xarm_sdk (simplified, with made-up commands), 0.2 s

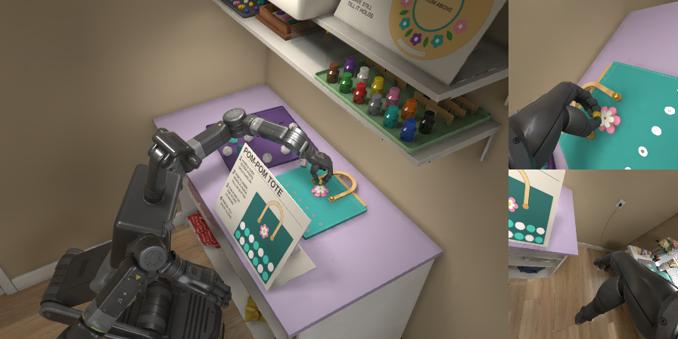R 320 -346 1043, 0 0 -100, 100 0 0, 96, tips 15 -12 123, 21 106 124, 4 106 125, -13 107 122, -28 104 102. L 664 260 878, 0 0 -100, -99 -12 0, 6, tips 16 -37 124, 24 -58 125, 7 -56 125, -10 -43 56, -22 -42 51. Base. Camera 514 -955 2060, -6 73 -68, 100 6 -3
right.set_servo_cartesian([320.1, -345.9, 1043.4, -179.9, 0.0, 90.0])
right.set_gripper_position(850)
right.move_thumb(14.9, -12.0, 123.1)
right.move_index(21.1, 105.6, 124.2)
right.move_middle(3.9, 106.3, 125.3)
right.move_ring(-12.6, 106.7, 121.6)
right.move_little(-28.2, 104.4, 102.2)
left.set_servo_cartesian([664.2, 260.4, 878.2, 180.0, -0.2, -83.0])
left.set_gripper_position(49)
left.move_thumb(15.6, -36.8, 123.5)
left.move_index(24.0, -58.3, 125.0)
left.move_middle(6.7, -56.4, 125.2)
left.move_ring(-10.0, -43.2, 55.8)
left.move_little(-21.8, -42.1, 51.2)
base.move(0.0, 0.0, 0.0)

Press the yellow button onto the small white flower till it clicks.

right.set_servo_cartesian([320.0, -346.1, 1043.3, -179.9, 0.1, 90.0])
left.set_servo_cartesian([664.2, 260.6, 873.2, 180.0, -0.2, -83.0])
left.set_gripper_position(0)
left.move_thumb(16.7, -56.1, 115.6)
left.move_index(21.7, -47.5, 121.0)
left.move_middle(5.7, -45.4, 119.9)
left.move_ring(-10.2, -43.5, 55.5)
left.move_little(-21.2, -41.4, 52.0)
base.move(0.1, -0.1, 0.0)
